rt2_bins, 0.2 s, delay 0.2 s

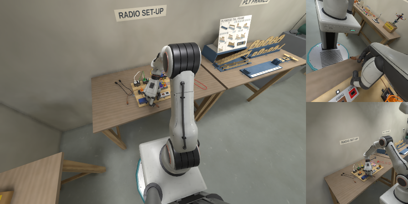R 475 -6 36, -11 -13 -98, -70 71 -1, 21, tips 24 36 155, 24 96 156, 9 62 105, -14 57 94, -30 55 84. Base. Camera 13 138 715, 57 -14 -81, -25 -97 0

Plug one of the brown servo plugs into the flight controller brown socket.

0 129 126 124 130 123 103 215 128 128 128 128 128 128 128 128 128 128 128 128 128 128 128 128 128 128
